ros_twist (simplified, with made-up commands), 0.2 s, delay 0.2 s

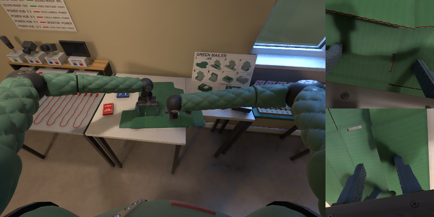R 666 -58 53, 37 1 -93, -93 0 -37, 45. L 713 96 16, -19 0 -98, 0 100 0, 110. Base. Head 0 50. Camera 138 0 754, 64 0 -77, 0 -100 0

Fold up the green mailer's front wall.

right_twist: {linear: {x: 0.000, y: 0.000, z: 0.000}, angular: {x: 0.00, y: 0.00, z: 0.00}}
right_gripper: {position: 0.045}
left_twist: {linear: {x: 0.002, y: 0.000, z: -0.001}, angular: {x: 0.00, y: 0.00, z: 0.00}}
left_gripper: {position: 0.110}
cmd_vel: {linear: {x: 0.000, y: 0.000}, angular: {z: 0.00}}
head: {pan: 0.00, tilt: 0.00}
